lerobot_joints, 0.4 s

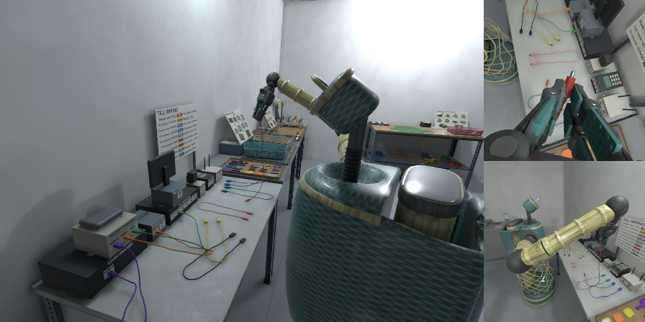R joints 135 64 73 78 -47 -102 -57, 699 -495 1271, 9 51 -86, 99 -17 0, 11. Torso joints 520. Base. Camera -106 699 1474, 58 -76 -31, -79 -61 2
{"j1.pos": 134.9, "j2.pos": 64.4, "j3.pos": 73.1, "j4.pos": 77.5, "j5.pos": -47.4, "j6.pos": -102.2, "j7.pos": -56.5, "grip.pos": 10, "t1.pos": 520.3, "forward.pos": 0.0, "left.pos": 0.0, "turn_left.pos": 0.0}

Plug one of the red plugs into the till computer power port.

{"j1.pos": 138.1, "j2.pos": 58.4, "j3.pos": 74.7, "j4.pos": 65.6, "j5.pos": -42.3, "j6.pos": -108.1, "j7.pos": -56.0, "grip.pos": 4, "t1.pos": 520.5, "forward.pos": 0.0, "left.pos": 0.0, "turn_left.pos": 0.0}
